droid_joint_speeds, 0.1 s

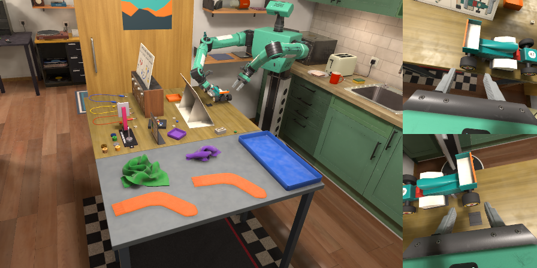R joints 86 24 -109 61 -50 92 -126, 618 -157 109, -58 25 -77, 39 92 0, 61. L joints 101 -1 -125 127 37 -73 -57, 418 -76 121, 59 -25 -77, -39 -92 -1, 61. Torso joints 711. Base. Camera 2180 1169 954, -64 -57 -51, -69 72 6

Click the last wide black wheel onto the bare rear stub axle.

[0.10, 0.08, 0.06, 0.14, 0.06, 0.08, 0.13, 0.44, 0.01, 0.01, 0.02, -0.01, 0.02, 0.02, -0.02, 0.44, 0.001, 0.000, 0.000, 0.00]
